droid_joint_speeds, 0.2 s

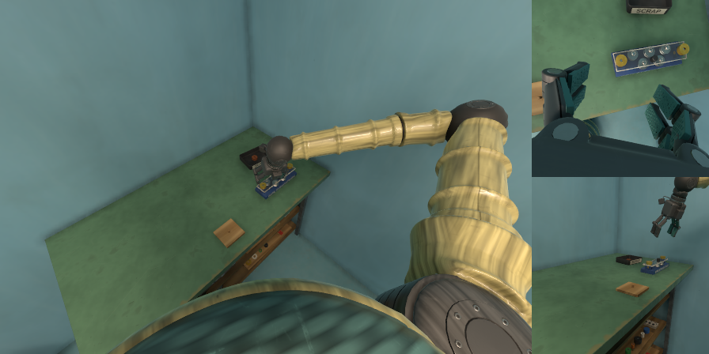R joints 95 62 69 127 57 68 78, 669 -264 224, 42 -3 -91, -8 -100 0, 90. Torso joints 848. Base. Camera 124 -31 846, 63 -26 -73, -37 -93 0

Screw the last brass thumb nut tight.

[-0.02, -0.01, -0.01, -0.01, -0.03, -0.02, 0.01, 0.19, 0.000, 0.000, 0.000, 0.00]
